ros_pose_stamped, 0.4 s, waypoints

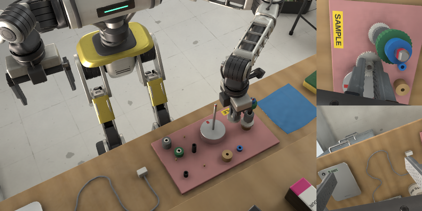R 368 -247 338, 0 0 -100, 0 100 0, 110. L 451 248 91, 1 9 -100, 100 -4 0, 14. Base. Camera 992 -152 970, -59 17 -79, 35 94 -6
right_pose: {position: {x: 0.3685, y: -0.2466, z: 0.3379}, orientation: {x: 0.001, y: 1.000, z: 0.000, w: 0.000}}
right_gripper: {position: 0.1100}
left_pose: {position: {x: 0.4506, y: 0.2482, z: 0.0914}, orientation: {x: -0.719, y: -0.693, z: -0.032, w: 0.030}}
left_gripper: {position: 0.0139}
base: {forward: 0.0000, left: 0.0000, turn_left: 0.000}

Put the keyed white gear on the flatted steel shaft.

right_pose: {position: {x: 0.3684, y: -0.2465, z: 0.3379}, orientation: {x: 0.001, y: 1.000, z: 0.000, w: 0.000}}
left_pose: {position: {x: 0.4161, y: 0.2535, z: 0.1074}, orientation: {x: -0.853, y: -0.521, z: -0.039, w: 0.022}}
left_gripper: {position: 0.0000}
base: {forward: -0.0001, left: 0.0000, turn_left: 0.000}
